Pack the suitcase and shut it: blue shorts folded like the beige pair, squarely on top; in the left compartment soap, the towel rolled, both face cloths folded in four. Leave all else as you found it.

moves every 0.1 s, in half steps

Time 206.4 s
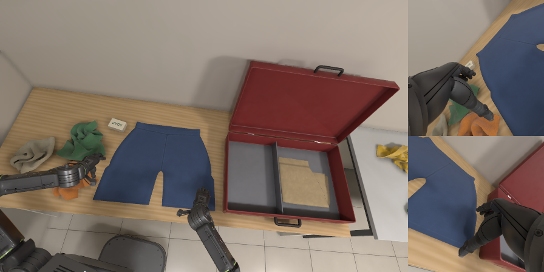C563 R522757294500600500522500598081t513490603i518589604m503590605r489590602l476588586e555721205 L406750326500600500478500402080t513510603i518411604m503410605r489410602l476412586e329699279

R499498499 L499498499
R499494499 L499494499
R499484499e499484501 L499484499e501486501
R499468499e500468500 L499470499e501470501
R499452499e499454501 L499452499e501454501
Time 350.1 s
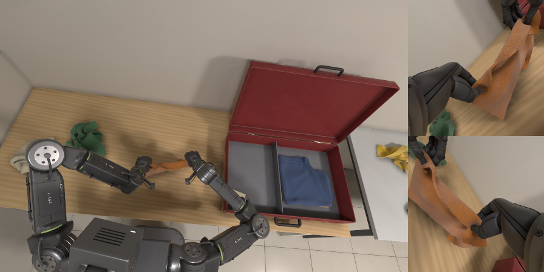C563 R510748338492598516454482587001t511536602i514550605m503550605r489544602l477545592e578729264 L464748331504598517478518404000t515462602i513449606m503453605r489457602l477455592e399661307

R554440497511518503500 L543440520512524495500e497472481
R555438498511518503500 L543438520512524495500e497474481
R555440498513518505500 L543440520512524495500e496478484
R555440498513516505500 L543440520513524493500e496480484
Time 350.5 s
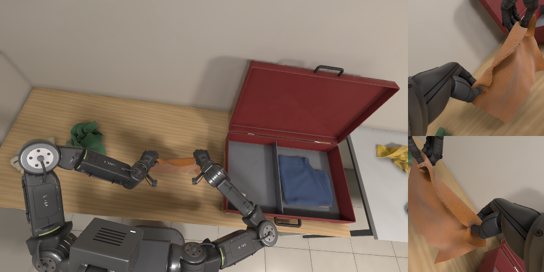C563 R519738338491597523463475590001t511537602i514550605m502550605r489544602l477545592e583723258 L472738335509597522466524409000t515462602i513449606m503453605r489457602l477455592e398657304

R554440497513516505500 L543440520513524493500
R554438497511518503500 L543440520513524493500
R552438498511518503500 L542440522512524495500
R552440498511518503500 L543440523512524495500
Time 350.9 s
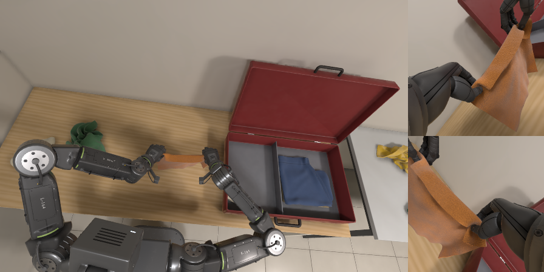C563 R528728338492595530473469591001t511537602i514550605m502550605r489544602l477545592e587716251 L480729338516595527455531417000t516462601i513448606m503453605r489457602l477455592e398654302

R552440498513518505500 L543440523512524495500
R552444498513516505500 L540444520512522495500e505488493
R538458497508512503500 L526458514e505490493
L512476508506508497500l500501500e503494497
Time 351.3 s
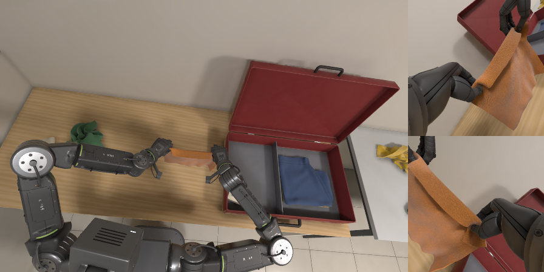C563 R536720338492593536481463591001t511537602i514550605m503550605r489544602l477545592e589709245 L486720341521593530446537424000t516461601i513448606m503453605r489457602l477455592e399652300

hold
hold
hold
hold
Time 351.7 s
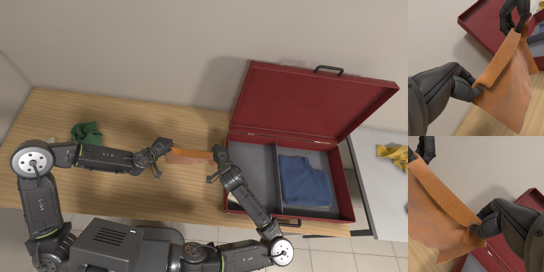C563 R536720339493593537481463591001t511537602i514550605m503550605r489544602l477545592e589708244 L487720342522593531446538425000t517461601i513448606m503453605r489457602l477456592e399652300

hold
hold
hold
hold
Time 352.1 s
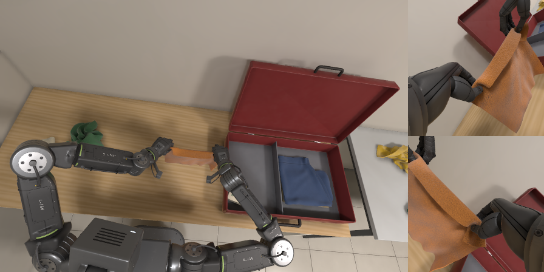C563 R536720338493593537481463591001t511537602i514550605m503550605r489544602l477545592e589708244 L487720342522593531446538425000t517461601i513448606m503453605r489457602l477456592e399652300

hold
hold
hold
hold
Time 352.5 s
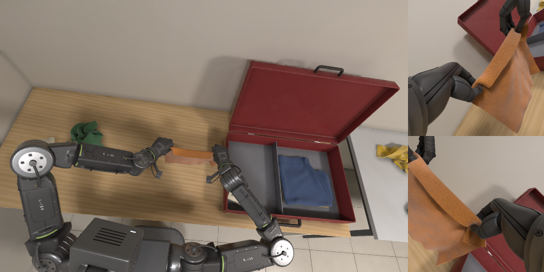C563 R536720338493593537481463591001t511537602i514550605m503550605r489544602l477545592e589708244 L487720342522593531446538425000t517461601i513448606m503453605r489457602l477456592e398652300

hold
hold
hold
hold
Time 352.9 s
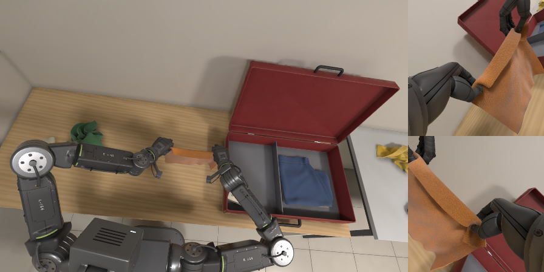C563 R536720338493593537481463591001t511537602i514550605m503550605r489544602l477545592e589708244 L487720342522593531446538425000t517461601i513448606m503453605r489457602l477456592e398652300

hold
hold
hold
hold
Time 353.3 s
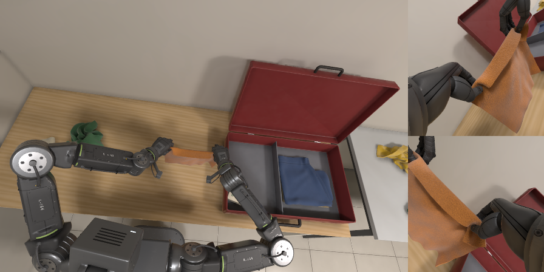C563 R536720338493593537481463591001t511537602i514550605m503550605r489544602l477545592e589708244 L487720342522593531446538425000t517461601i513448606m503453605r489457602l477456592e398652300

hold
hold
hold
hold
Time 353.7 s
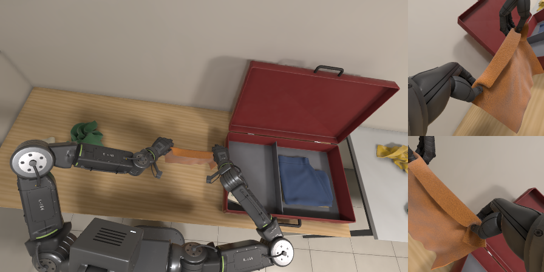C563 R536720338493593537481463591001t511537602i514550605m503550605r489544602l477545592e589708244 L487720342522593531446538425000t517461601i513448606m503453605r489457602l477456592e398652300

hold
hold
hold
hold
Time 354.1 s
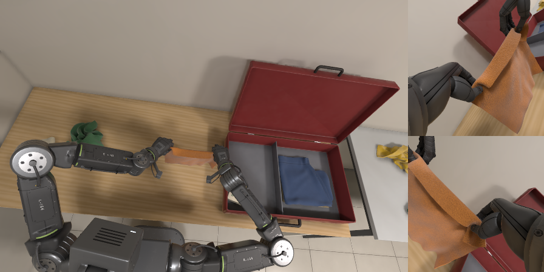C563 R536720338493593537481463591001t511537602i514550605m503550605r489544602l477545592e589708244 L487720342522593531446538425000t517461601i513448606m503453605r489457602l477456592e398652300

hold
hold
hold
hold
hold
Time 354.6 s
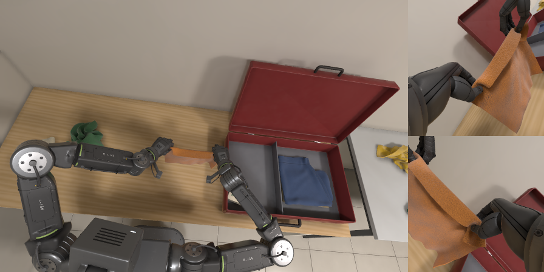C563 R536720338493593537481463591001t511537602i514550605m503550605r489544602l477545592e589708244 L487720342522593531446538425000t517461601i513448606m503453605r489457602l477456592e398652300

hold
hold
hold
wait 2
R497510481493500498500 L494512481493498504500
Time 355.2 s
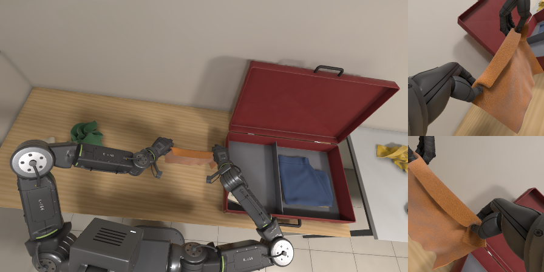C563 R536720338493593537481463591001t511537602i514550605m503550605r489544602l477545592e589708244 L487720342522593531446538425000t517461601i513448606m503453605r489457602l477456592e398652300

R496520463487500498500 L493522463488498508500
R496528449480500496500 L494530449483500511500
R497530443479500495500 L494534443483500511500
R495532442479500495500 L494534443481500512500e510504505
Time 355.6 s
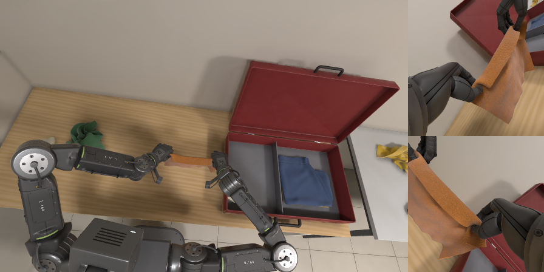C563 R536724331494596528481472594001t511537602i514550605m503550605r489544602l477545592e590704240 L487724334517596523444528422000t517461601i513448606m503453605r489457602l477456592e400650299

R494534443478500496500 L494536443482498513500e512508508
R494536449478500496500i502481493 L494536449481498515500e509516513
R495536456478500496500 L493538454482498513500e509522519
R497538470482500495500 L494540467484500512500e508528523
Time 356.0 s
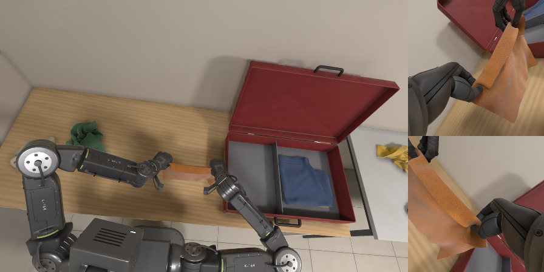C563 R535730323497599517481483597001t511536602i513550605m502550605r489544602l477545592e590700236 L486730326510599514443517420000t517461601i513448606m503453605r489457602l477456592e402652301

R498538483486500497500i503481492m501491496r500499500 L495540483488500508500e502536528
R499540496489500497500 L496542496490500507500e499546534
R497540506490500498500t505526486l500499500 L495542507491498505500
R497542514490500498500m501491496r501499500 L497542514491498505500
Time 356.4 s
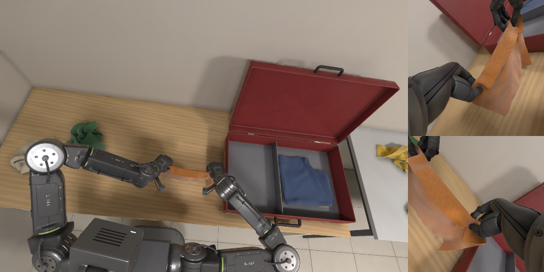C563 R535736322498599510480489597000t515537603i525548605m503549605r489543602l477545592e590702238 L486736325506599508442510419000t517462602i513449606m503453605r489457602l477456592e402658306

R499542520490500498500i492484493 L498542521493500504500e503546527
R500540527 L499542528494500503500e497554530
R501540534494500497500i493483492r500499500 L499542534496500504500e497556530
R500540541496500498500i499480491 L497544541
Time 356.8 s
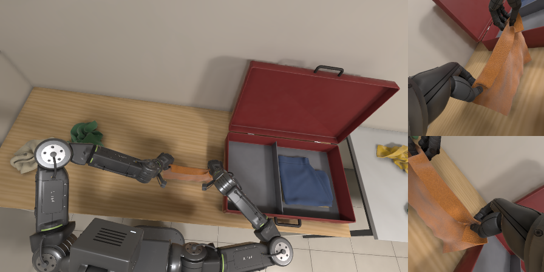C563 R535743327499600506480494598000t512538602i516550606m502548605r490542602l477544592e589710243 L486743330504600505441506419000t517462602i513449606m503453605r489457602l477456592e402666310

R501540545496500498500 L497544547497498503500e500552524
R501538548 L497544549497498503500e500560524
R502538550496500498500m501491496 L498542551497498503500
R501538551 L499542550497498503500
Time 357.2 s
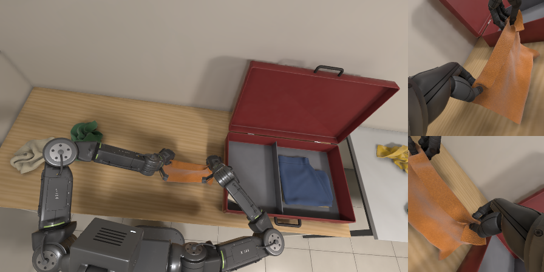C563 R536750335499600503480497598000t515537603i520550606m503548605r490542602l477544592e586719250 L487750338502600503442504419000t517462602i513449606m503453604r489457602l477456592e402674313

R501540551497500497500 L499542550497500503500e505552517
R502540550497500497500l500499500 L499544550497500503500e502558517
R501540548t502525485 L498544551497500503500e504558516
R501538548496500498500 L497544549497498503500e511546512
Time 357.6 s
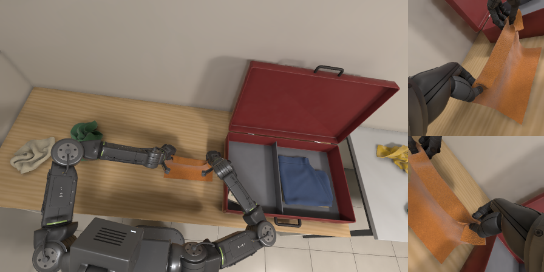C563 R536757343500600501480499598000t515537603i520550606m503548605r490542602l477543592e583726257 L487756347501600501441501419000t517462602i513449606m503453604r489457602l477456592e403682316

R501538548 L498542548496498501500
R501538548 L498540548
R502538547 L500540547
R502536547 L498540545
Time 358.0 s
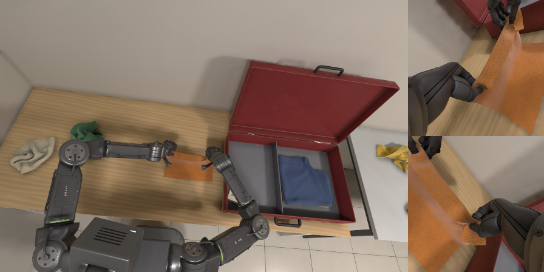C563 R537763351500600499480501598000t515537603i520549606m503548605r490542602l477543592e578730263 L488763354500600499442500419000t517462602i513449606m503453604r489457602l477456592e406688317

R501536545 L498540545e517544506
R501534545 L498540545e511558506
R501534545 L498540545
R501534545 L497540544
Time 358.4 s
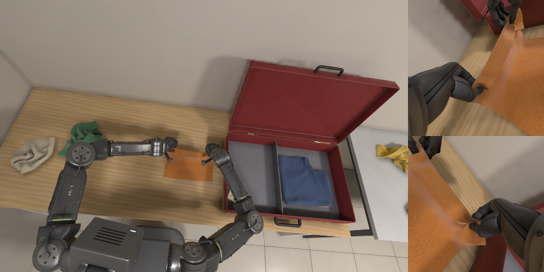C563 R537769359500600499480501598000t515537603i520549606m503548605r490542602l477543592e574734268 L488769362500600499442500419000t517462602i513449606m503453604r489457602l477456592e408696318

R501534545 L497540544
R502534544 L497540544
R502536544 L498540542
R502536544 L500538544
